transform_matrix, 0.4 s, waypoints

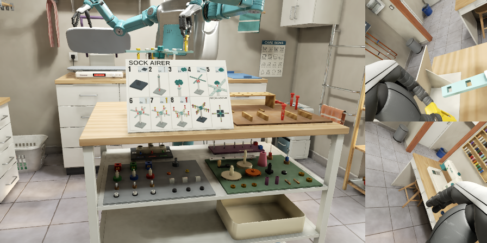R 389 -551 1312, 0 0 -100, 100 0 0, 96, tips 15 -12 123, 21 106 124, 4 106 125. L 455 330 1251, -1 1 -100, -100 4 1, 7, tips 16 -31 124, 16 -61 125, 6 -44 63. Base. Camera 1560 1115 1208, -78 -56 -27, -59 81 2
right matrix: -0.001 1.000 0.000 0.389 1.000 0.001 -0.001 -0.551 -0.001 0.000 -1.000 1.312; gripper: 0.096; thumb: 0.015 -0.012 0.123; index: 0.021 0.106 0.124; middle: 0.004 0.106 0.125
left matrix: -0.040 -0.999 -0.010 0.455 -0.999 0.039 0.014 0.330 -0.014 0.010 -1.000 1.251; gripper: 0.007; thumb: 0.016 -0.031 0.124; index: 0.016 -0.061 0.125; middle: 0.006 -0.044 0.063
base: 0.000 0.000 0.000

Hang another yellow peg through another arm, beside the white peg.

right matrix: -0.001 1.000 0.000 0.389 1.000 0.001 0.000 -0.551 0.000 0.000 -1.000 1.311
left matrix: -0.416 -0.909 -0.009 0.488 -0.909 0.416 0.014 0.264 -0.009 0.014 -1.000 1.262; gripper: 0.000; thumb: 0.017 -0.041 0.121; index: 0.017 -0.051 0.122
